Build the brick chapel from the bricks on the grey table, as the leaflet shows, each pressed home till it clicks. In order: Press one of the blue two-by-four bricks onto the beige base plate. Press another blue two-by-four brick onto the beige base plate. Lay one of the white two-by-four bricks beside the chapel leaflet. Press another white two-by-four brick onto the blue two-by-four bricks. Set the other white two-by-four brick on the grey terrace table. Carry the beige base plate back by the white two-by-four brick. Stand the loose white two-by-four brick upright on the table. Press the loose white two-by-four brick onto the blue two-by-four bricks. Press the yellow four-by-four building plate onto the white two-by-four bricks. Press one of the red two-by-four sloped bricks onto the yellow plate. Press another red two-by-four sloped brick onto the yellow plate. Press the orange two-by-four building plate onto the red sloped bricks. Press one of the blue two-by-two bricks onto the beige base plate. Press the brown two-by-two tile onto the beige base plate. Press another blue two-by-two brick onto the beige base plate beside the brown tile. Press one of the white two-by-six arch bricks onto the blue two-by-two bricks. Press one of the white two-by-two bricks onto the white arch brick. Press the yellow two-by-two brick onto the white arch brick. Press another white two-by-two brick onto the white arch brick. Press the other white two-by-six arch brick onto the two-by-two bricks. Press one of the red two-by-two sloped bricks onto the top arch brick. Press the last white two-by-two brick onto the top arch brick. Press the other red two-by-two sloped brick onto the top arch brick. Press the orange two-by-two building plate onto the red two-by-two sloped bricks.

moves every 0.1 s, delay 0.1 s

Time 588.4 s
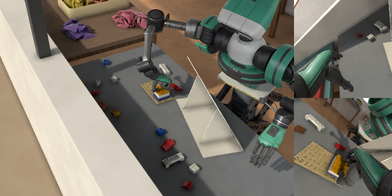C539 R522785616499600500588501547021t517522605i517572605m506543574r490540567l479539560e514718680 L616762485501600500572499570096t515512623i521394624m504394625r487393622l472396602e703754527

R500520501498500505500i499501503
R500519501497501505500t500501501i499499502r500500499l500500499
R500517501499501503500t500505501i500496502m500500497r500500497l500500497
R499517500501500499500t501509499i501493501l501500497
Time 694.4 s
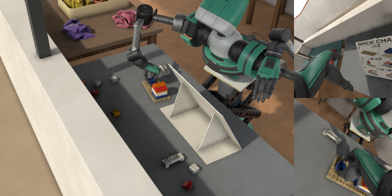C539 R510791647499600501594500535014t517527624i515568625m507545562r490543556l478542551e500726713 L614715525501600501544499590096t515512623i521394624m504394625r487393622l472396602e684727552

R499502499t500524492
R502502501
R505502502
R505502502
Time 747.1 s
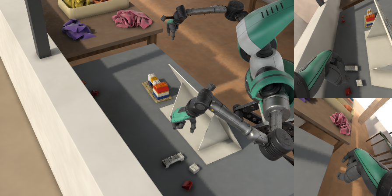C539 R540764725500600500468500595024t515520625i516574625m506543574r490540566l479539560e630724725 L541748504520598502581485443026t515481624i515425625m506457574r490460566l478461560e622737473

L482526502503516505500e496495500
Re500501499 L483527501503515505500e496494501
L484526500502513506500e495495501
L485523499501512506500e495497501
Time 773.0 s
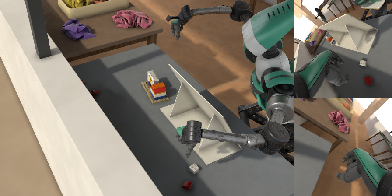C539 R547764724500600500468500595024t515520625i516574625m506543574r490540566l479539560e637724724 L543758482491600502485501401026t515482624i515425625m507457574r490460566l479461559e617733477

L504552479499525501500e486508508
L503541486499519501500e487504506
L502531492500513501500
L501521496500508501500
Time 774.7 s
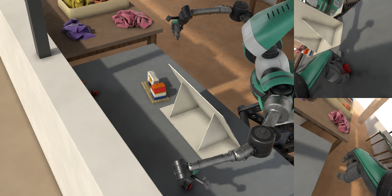C539 R547764724500600500468500595024t515520625i516574625m506543574r490540566l479539560e637724724 L546794472491599506446500416019t515477624i515429625m507457574r490460566l479461559e610740480

Lt500496500i500505500
Lt500497499i500504499
Lt501488497i502512497m500500498r500500498l500500499
Lt502480494i503520494m500500497r500500497l501500497
Lt502477493i503521493m500500497
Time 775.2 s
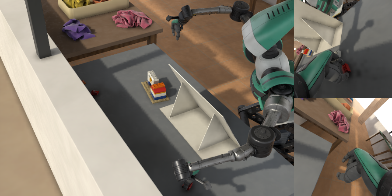C539 R547764724500600500468500595024t515520625i516574625m506543574r490540566l479539560e637724724 L546794472491599506446500416015t515474624i515432625m507457574r490460565l479461559e610740480

Lt502477493i503522493m500500497r500500497
L500499501m500500497r500500497l501500498
L500491503500498500500m500500497l500500498
L500482506500496500500m500500497r500500497l500500498
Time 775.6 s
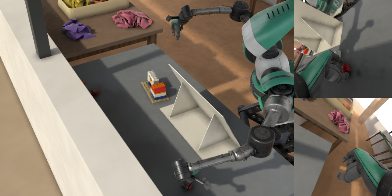C539 R547764724500600500468500595024t515520625i516574625m506543574r490540566l479539560e637724724 L546794473491599506446500416013t515473624i516433625m507457570r490460562l479461556e610740480

L500470514500490500500m500500497l500500498
L499460522500484500500m500500497r500499497l500499498
L499452530501478500500
L499447536501475500500m500499498l500499498
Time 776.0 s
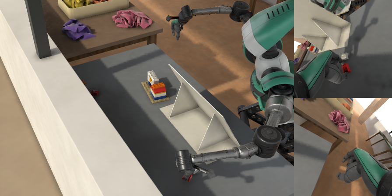C539 R546764724500600500468500595024t515520625i516574625m506543574r490540566l479539560e637724724 L545783478490599504458499409013t515473624i516433625m507457566r490460559l479461553e615738477

L499445540501473500500
L500445541501472500500m500499498r500499499l500499499
L500446541501472501500
L501446541501472501500e511491496
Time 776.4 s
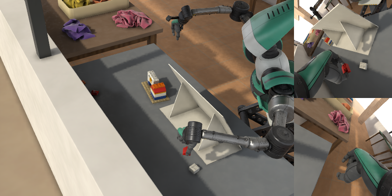C539 R547764724500600500468500595024t515520625i516574625m506543574r490540566l479539560e637724724 L545760493489599500493499400014t515473624i516433625m507456564r490459557l478460552e624735474

L501447542501471500500t503478493m500499499r499499499l500499499e504490499
L501447543502471500500e497490501
L500449543501472500500e489489504
L500449543501472500500e484485508
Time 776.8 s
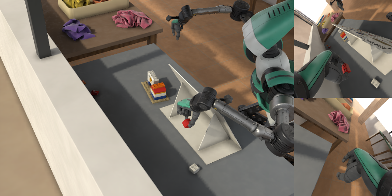C539 R547764724500600500468500595024t515520625i516574625m506543574r490540566l479539560e637724724 L545738510489599496533499405014t515473624i516433625m507455562r490458556l478458551e626731473

L500449544501472500500e478479512
L500450545501472500500e473475516
L499451546501472500500e469469522
L498451548501472500500
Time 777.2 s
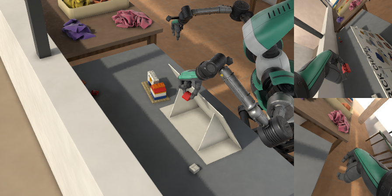C539 R547764724500600500468500595024t515520625i516574625m506543574r490540566l479539560e637724724 L545717528491599492566500425014t516473624i516432625m507455562r490458556l478458551e617723478

L498453549501472500500
L497456551500471500500
L494460553500471500500
L491464556500471500500e480453558
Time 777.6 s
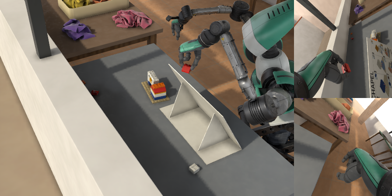C539 R547764724500600500468500595024t515520625i516574625m506543574r490540566l479539560e637724724 L543697547495599489590500457014t516473624i516432625m507455562r490458556l478458551e604707492

L487472559501472500500e485456564
L485480562501473500500e488463570
L481494563500475500500e488475573
L477507563500478500500e490486572
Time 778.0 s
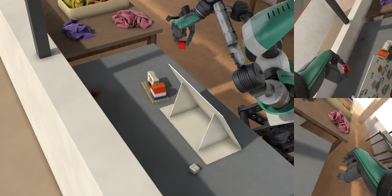C539 R547764724500600500468500595024t515520625i516574625m506543574r490540566l479539560e637724724 L539685571500599488600500496014t516473624i516432625m507455562r490458556l478458551e597690518

L475522559500483500500
L475533553501487501500
L476543547501491501500
L477548542501493501500
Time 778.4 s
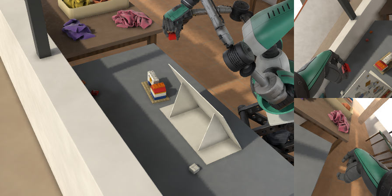C539 R547764724500600500468500595024t515520625i516574625m506543574r490540566l479539560e637724724 L529692595503599489597500523014t516473624i516432625m507455562r490458556l478458551e592687544

L479553537500495500500
L481556534e489522522
L484559531500499500500e489523517
L486560529e490524515
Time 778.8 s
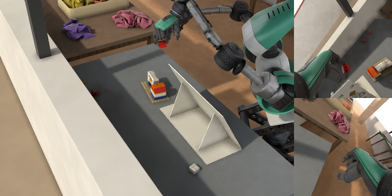C539 R547764724500600500468500595024t515520625i516574625m506543574r490540566l479539560e637724724 L520712611504599489595500530014t516473624i516432625m507455562r490458556l478458551e587696557

L489561527
L490562525
L493563523
L496563521500499500500
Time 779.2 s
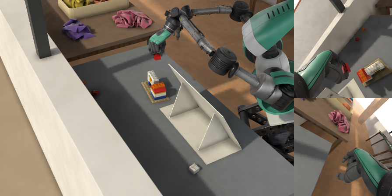C539 R547764724500600500468500595024t515520625i516574625m506543574r490540566l479539560e637724724 L515737622504599489595500530014t516473624i516432625m507455562r490458556l478458551e583707564

L499557518
L500549514500499501500
L501536508500499501500
L502525505500499500500e497518504
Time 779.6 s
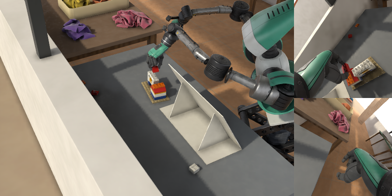C539 R547764724500600500468500595024t515520625i516574625m506543574r490540566l479539560e637724724 L514761630504599489595500531014t516473624i516432625m507455562r490458556l478458551e580718569

L501514502e498513501
L501509501e498510501
L500504500
hold
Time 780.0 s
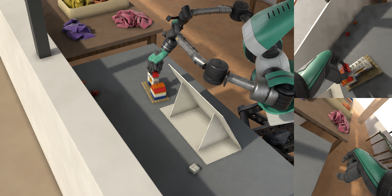C539 R547764724500600500468500595024t515520625i516574625m506543574r490540566l479539560e637724724 L515768631504599489595500532014t516473624i516432625m507455562r490458556l478458551e579724570

hold
L500507499499499500500
L501513499
L501513500
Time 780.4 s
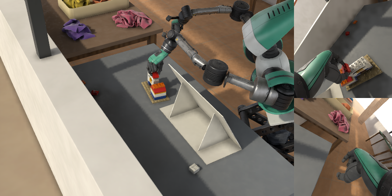C539 R547764724500600500468500595024t515520625i516574625m506543574r490540566l479539560e637724724 L515770631504599488595500533014t516473624i516432625m507455562r490458556l478458551e579725570

L500507500
L500504501
L499502502
L498502500t504478493r500499500
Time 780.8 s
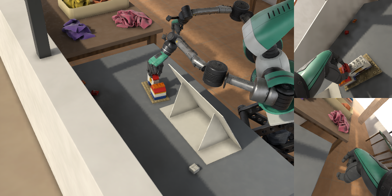C539 R547763724500600500468500595024t515520625i516574625m506543574r490540566l479539560e637724724 L515772631504599488594500533014t516473624i516432625m507455562r490458556l478458551e579726570

L498502497
L501502496
L504502497
L504503501
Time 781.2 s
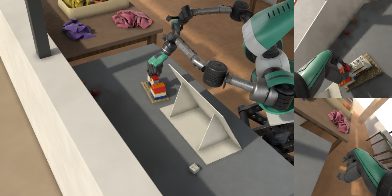C539 R547764724500600500468500595024t515520625i516574625m506543574r490540566l479539560e637724724 L515772631504599488594500533014t518473624i516432625m507455562r490457556l478458551e579726570

L502503505
L499503505
L496503502
L497503499
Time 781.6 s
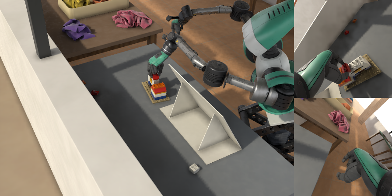C539 R547764724500600500468500595024t515520625i516574625m506543574r490540566l479539560e637724724 L515772632504599488594500533014t517473624i516432625m507455562r490457556l478458551e579727570

L500503497
L502503498t501478493
hold
hold
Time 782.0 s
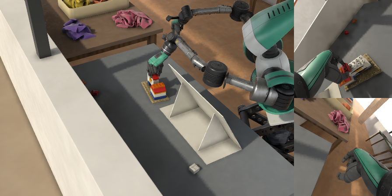C539 R547764724500600500468500595024t515520625i516574625m506543574r490540566l479539560e637724724 L515772631504599488595501533014t518473624i516432625m507455562r490457556l478458551e579727570

L500501499
L500499499
L500498500
L500497500
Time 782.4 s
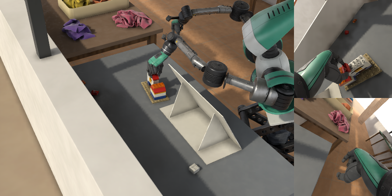C539 R546764724500600500468500595024t515520625i516574625m506543574r490540566l479539560e637724724 L515772631504599488594500533014t517473624i516432625m507455562r490457556l478458551e579727570

L502498499500501500500
L502499498500502500500
hold
hold
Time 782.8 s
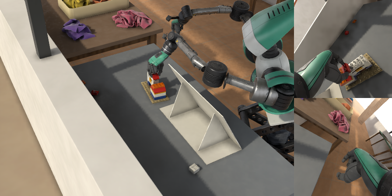C539 R547764724500600500468500595024t515520625i516574625m506543574r490540566l479539560e637724724 L515771631504599488595500531014t517473624i516432625m507455562r490457556l478458551e578726569

L501501500
hold
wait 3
L499502501
hold
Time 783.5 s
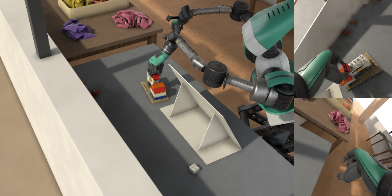C539 R547764724500600500468500595024t515520625i516574625m506543574r490540566l479539560e637724724 L515771631504599488595500531014t517473624i516432625m507455562r490457556l478458551e578726568

L499502501
L500502500
L500503500
hold
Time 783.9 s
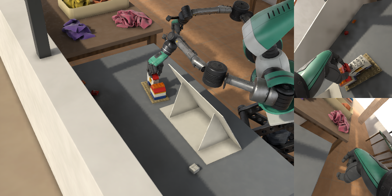C539 R547764724500600500468500595024t515520625i516574625m506543574r490540566l479539560e637724724 L515772631504599488595500531014t517473624i516432625m507455562r490457556l478458551e578726569

L500502499
L501501499
L501501500
L501501502t501479493i503523492
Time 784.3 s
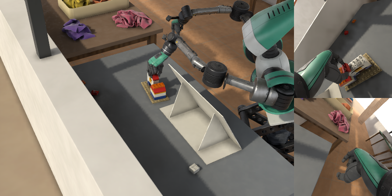C539 R547764724500600500468500595024t515520625i516574625m506543574r490540566l479539560e637724724 L515772631504599488595500531014t517473624i516432625m507455562r490457556l478458551e578727569

L500501501
L499501500
hold
hold
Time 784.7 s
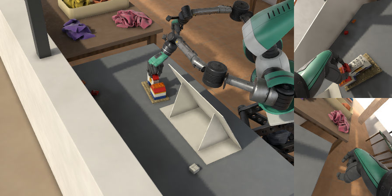C539 R547764724500600500468500595024t515520625i516574625m506543574r490540566l479539560e637724724 L515772631504599488595500531014t516473624i517433625m507455562r490457556l478458551e578727569

L501502500
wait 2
L500505500
L500508500t502477493i502524491
L501510500
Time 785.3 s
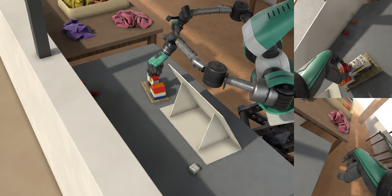C539 R547764724500600500468500595024t515520625i516574625m506543574r490540566l479539560e637724724 L515773631504599488595500531014t516473624i517433625m507455562r490457556l478458551e578727569

L501512500
L500511500
hold
hold
